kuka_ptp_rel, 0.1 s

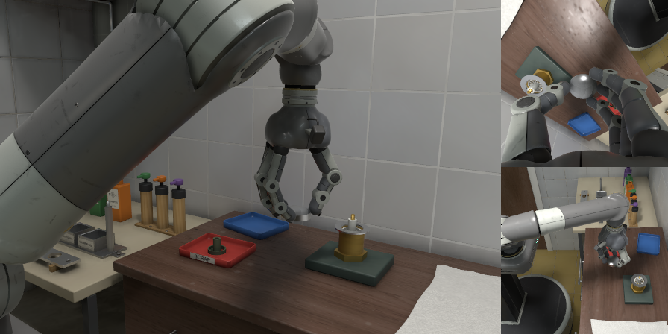R joints 71 48 90 95 -80 106 -146, 563 -124 145, -1 1 -100, -71 70 1, 48, tips 0 -38 175, 30 16 178, 0 33 178, -30 15 178. Torso joints 609. Base. Camera -94 -497 369, 80 57 -20, 58 -81 1

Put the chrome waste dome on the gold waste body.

PTP_REL {A1 -3.25, A2 0.41, A3 -2.86, A4 -4.89, A5 -1.16, A6 1.66, A7 -3.79}
GRIP(33.2)
